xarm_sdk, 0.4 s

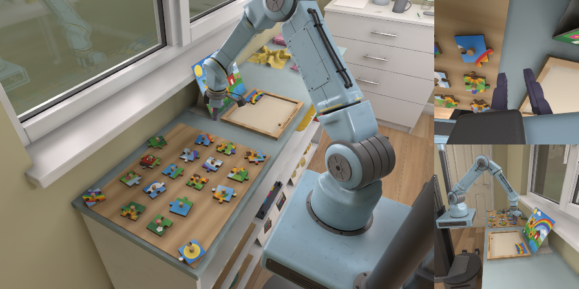R 550 -186 880, 5 2 -100, 40 -91 0, 25. Base. Camera 72 604 1504, 40 -67 -63, -86 -51 0
arm.set_servo_cartesian([550.4, -186.0, 879.5, 179.7, -3.2, 23.9])
arm.set_gripper_position(292)
base.move(0.0, 0.0, 0.0)

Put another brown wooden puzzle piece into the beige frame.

arm.set_servo_cartesian([556.2, -115.4, 867.8, 179.9, -0.4, 9.1])
base.move(0.0, -0.1, 0.0)
